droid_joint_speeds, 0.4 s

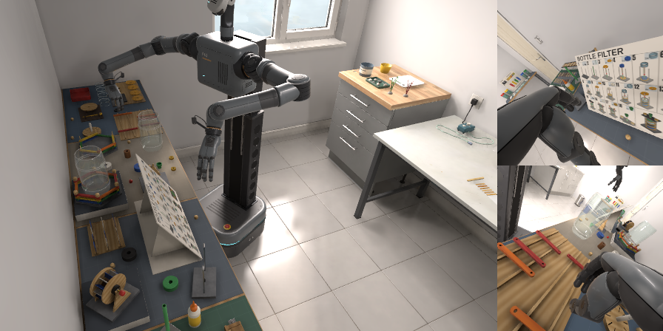R joints -16 75 2 69 118 -80 -106, 315 -608 96, 0 -1 -100, 34 94 -1, 20, tips 17 28 123, 25 65 125, 6 65 124, -13 40 66. L joints 50 91 -55 111 -121 67 -108, 544 340 272, 0 1 -100, -87 -50 0, 96, tips 17 13 122, 29 -106 123, 6 -107 125, -18 -107 121. Torso joints 770. Base. Camera 1332 1135 1143, -64 -47 -61, -63 78 6

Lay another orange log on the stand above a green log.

[0.08, -0.17, 0.02, -0.51, -0.07, -0.09, -0.32, 0.79, 0.000, 0.000, 0.000, 0.000, 0.000, 0.000, 0.000, 0.000, 0.000, 0.000, 0.000, 0.000, 0.00, 0.00, 0.00, -0.01, 0.00, 0.00, 0.00, 0.00, 0.000, 0.000, 0.000, 0.000, 0.000, 0.000, 0.000, 0.000, 0.000, 0.000, 0.000, 0.000, 0.000, 0.000, 0.000, 0.000]
